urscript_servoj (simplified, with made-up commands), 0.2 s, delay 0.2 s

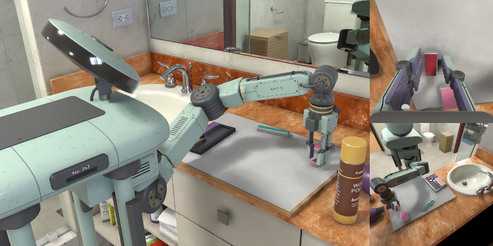R joints -16 115 80 78 -113 -105 118, 709 -252 49, 0 1 -100, 9 100 1, 33. Torso joints 560. Base. Camera -269 -825 673, 57 71 -42, 76 -65 -6
servoj([-0.2729, 2.0056, 1.3878, 1.3634, -1.9661, -1.8264, 2.0549])
rq_move(185)
set_torso([0.560])
set_base([0.000, 0.000, 0.0000])

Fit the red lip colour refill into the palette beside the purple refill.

servoj([-0.2845, 1.9857, 1.3855, 1.3875, -1.9590, -1.8074, 2.0453])
rq_move(213)
set_base([0.000, 0.000, 0.0001])
